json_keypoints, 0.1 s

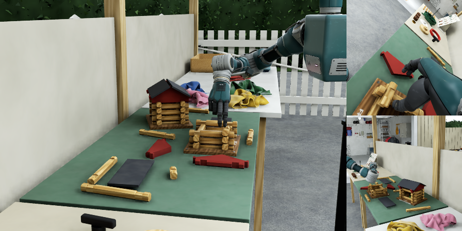R 404 -52 132, 0 -2 -100, 24 97 -2, 71, tips 15 4 124, 24 89 126, 6 90 126, -10 41 64, -22 39 58. Base. Camera 667 1505 524, -5 -97 -23, -100 5 -1
{"arm": {"points": [404.6, -50.2, 251.7, 393.3, -96.7, 132.6, 415.5, -8.2, 130.9], "thumb": [14.7, 3.5, 124.3], "index": [23.7, 89.5, 125.6], "middle": [6.0, 90.2, 125.6], "ring": [-9.9, 41.0, 64.1], "little": [-21.6, 39.4, 58.1]}, "base": [0.0, 0.0, 0.000]}

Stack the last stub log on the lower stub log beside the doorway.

{"arm": {"points": [444.6, -5.8, 256.2, 434.4, -52.4, 137.0, 453.1, 37.0, 135.4], "thumb": [14.7, 3.2, 124.3], "index": [23.7, 89.7, 125.6], "middle": [5.9, 90.2, 125.6], "ring": [-9.9, 41.0, 65.4], "little": [-21.4, 39.3, 58.9]}}
